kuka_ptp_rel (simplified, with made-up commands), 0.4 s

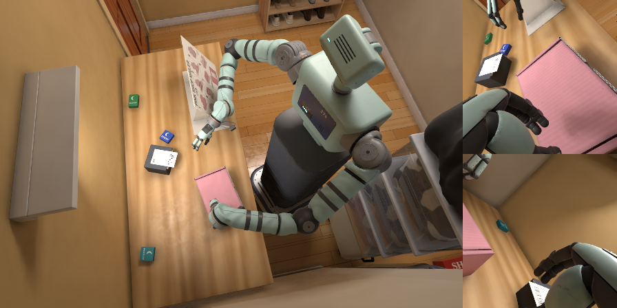R joints 26 62 -50 120 14 -51 83, 469 -210 150, 41 11 -91, 87 24 42, 44, tips 13 11 104, 18 68 105, 3 67 105. L joints 59 25 -44 63 101 -95 -20, 537 94 144, -2 24 -97, -10 97 24, 26, tips 13 -20 104, 18 -59 105, 3 -59 105. Torso joints 389. Base. Camera 575 314 1300, -17 -34 -93, -87 49 -2

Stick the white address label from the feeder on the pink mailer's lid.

R: PTP_REL {A1 1.35, A2 -0.63, A3 -0.32, A4 -0.91, A5 1.76, A6 -2.31, A7 -2.95}
R: GRIP(44.5)
L: PTP_REL {A1 -0.04, A2 0.09, A3 0.02, A4 0.12, A5 0.04, A6 -0.04, A7 0.04}
L: GRIP(27.0)
